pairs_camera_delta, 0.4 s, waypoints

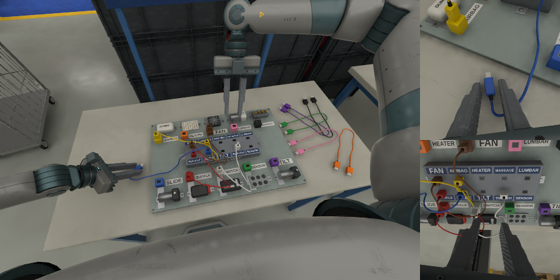R 78 -97 571, 1 87 49, 100 -2 1, 33. L -298 116 681, 46 4 89, 70 60 -39, 29. Base. Head -11 57. Camera 645, 0 -54 -84

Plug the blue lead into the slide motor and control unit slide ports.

R: position x=+0 y=+0 z=+0 rotation rx=+0.0 ry=+0.0 rz=+0.0 | L: position x=+0 y=+1 z=+1 grip=-29 | base forward=+0 left=+0 turn_left=+0.0
